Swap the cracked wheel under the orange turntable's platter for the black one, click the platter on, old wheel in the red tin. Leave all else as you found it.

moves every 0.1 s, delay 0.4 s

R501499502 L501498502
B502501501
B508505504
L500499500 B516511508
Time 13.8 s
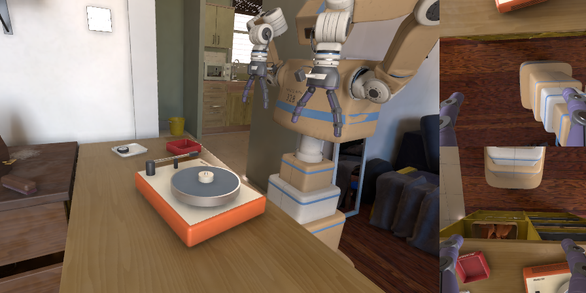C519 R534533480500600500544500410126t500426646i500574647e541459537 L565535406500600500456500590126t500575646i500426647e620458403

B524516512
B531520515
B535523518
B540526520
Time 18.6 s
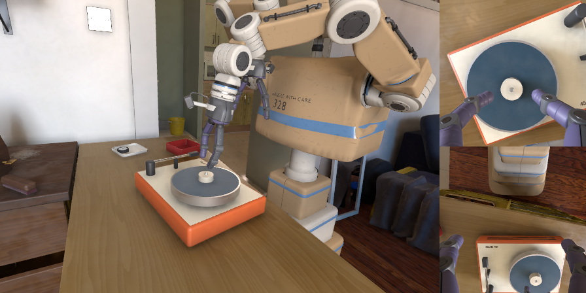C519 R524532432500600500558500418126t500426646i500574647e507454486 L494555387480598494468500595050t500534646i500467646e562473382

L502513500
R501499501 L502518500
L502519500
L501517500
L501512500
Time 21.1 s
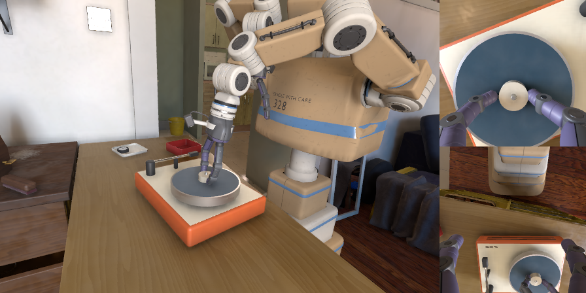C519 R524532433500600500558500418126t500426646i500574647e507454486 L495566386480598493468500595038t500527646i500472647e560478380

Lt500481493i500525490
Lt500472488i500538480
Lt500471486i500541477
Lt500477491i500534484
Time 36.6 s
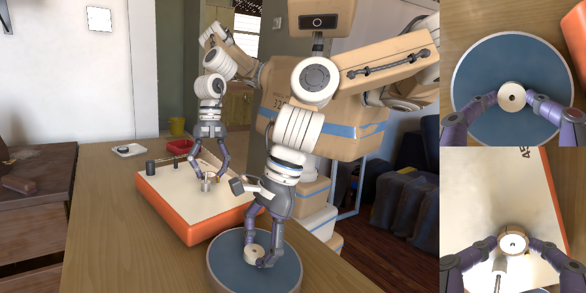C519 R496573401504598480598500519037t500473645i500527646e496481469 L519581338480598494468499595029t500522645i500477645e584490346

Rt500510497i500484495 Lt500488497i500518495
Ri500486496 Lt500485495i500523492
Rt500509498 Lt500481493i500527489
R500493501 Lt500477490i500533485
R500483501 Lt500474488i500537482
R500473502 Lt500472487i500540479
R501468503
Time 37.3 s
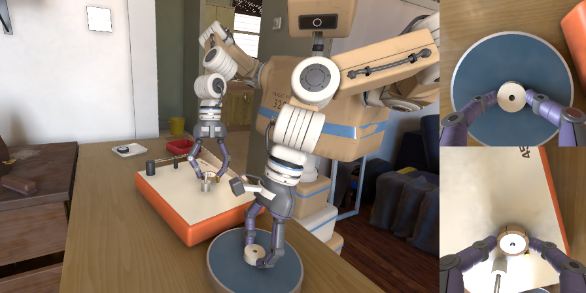C519 R496573401504598479598500519038t500472646i500527646e496481469 L519581338480598494468500595029t500522645i500476646e584489346

R498471511t500509498i500487497 Lt500475489i500537483
R493480526500501500500 Lt500478491i500533486
R489491540500504499500 Lt500479491i500532486
R485497549500507499500t500508498i500488497e478488539 Lt500478490i500533485
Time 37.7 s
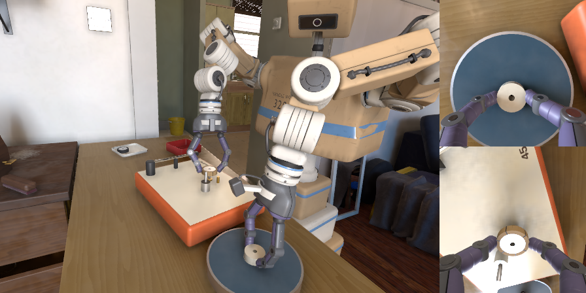C519 R496565401504598479598500519038t500472646i500527646e497476471 L519581338480598494468500595028t500521645i500476645e584489346

R484501553500508500500 Lt500475489i500537482
R484502555501507500500 Lt500472487i500540479
R485503554501506500500 Lt500475489i500537482
R485504554501506500500 Lt500478491i500534485
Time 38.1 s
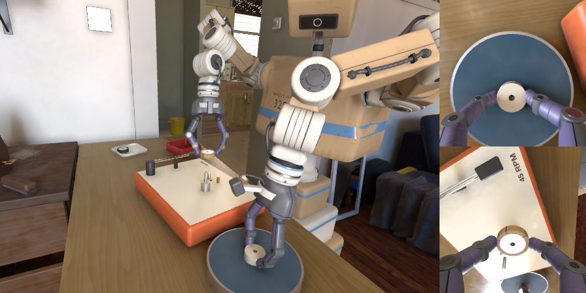C519 R492558413503598479599500515038t500472646i500527647e490469485 L519581338480598494468500595029t500521645i500476646e584489346

R485505554501506499500 Lt500481492i500530487
R485507553501507499500e484513547 Lt500483494i500526490
R485508552500507500500e484521549 Lt500488496i500519494
R485509551500506500500e489522548
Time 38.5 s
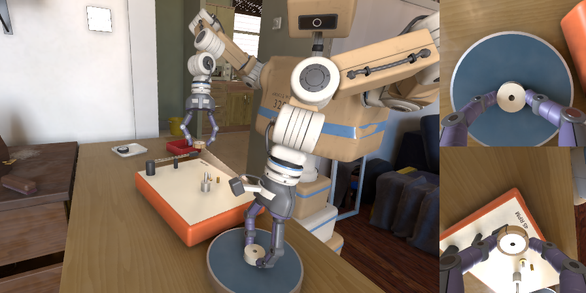C519 R484560436501598478600500505039t500472646i500527647e482468505 L519581338480598494468500595029t500521645i500476645e584490346

R485511553501506500500e493525550 Lt500486495i500521493
R485511553501507500500e498527549 Lt500487496i500520494
R485511551501507500500e502529548 Lt500486495i500521492
R486511548501506501500e506527544 Lt500483494i500526490
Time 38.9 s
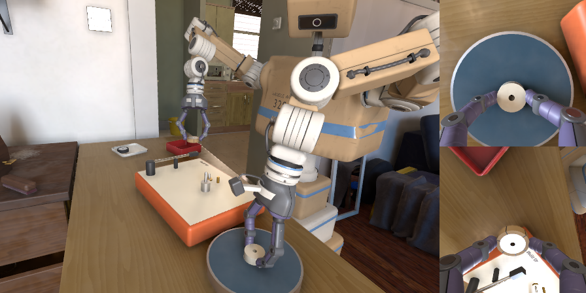C519 R477563458499598478600500495039t500472646i500527647e475475527 L519581338480598494468500595029t500522645i500476646e584489346

R488510542501505501500 Lt500486495i500521492
R492506530501504500500 Lt500487496i500520494
R495503518501503500500 Lt500488496i500519494
R498500507
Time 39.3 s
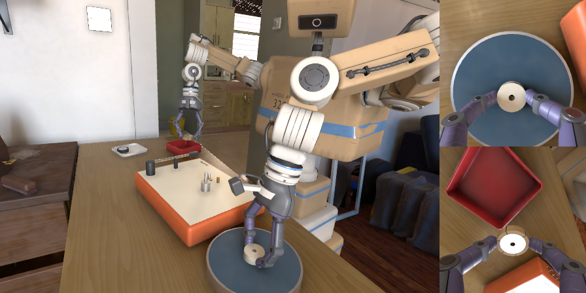C519 R470568480498598478599499485039t500472646i500527647e476487550 L519581338480598494468500595029t500522645i500476646e584490346

hold
Lt500486495i500521492
Ri500489497 Lt500483494i500526490
Lt500480492i500530488
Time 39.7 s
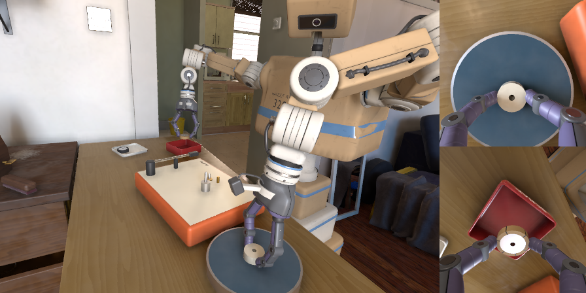C519 R466572491496598479598499480039t500472646i500527647e479492558 L519581338480598494468500595030t500522646i500476646e584490346

Lt500483493i500525490
R502498498i500488497 Lt500484494i500524491
Lt500488496i500519494
hold
R501498500 Lt500486495i500521492
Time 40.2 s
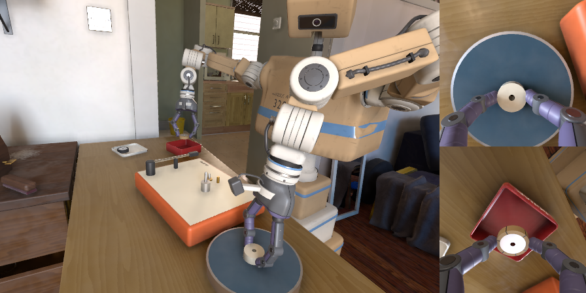C519 R466572491496598479598500480039t500472646i500527647e479492557 L519581338480598494468500595029t500522645i500476646e584490346

Lt500483494i500525490
R501499500 Lt500488496i500519494
R501505499
R500513498
R499519498
R499522498
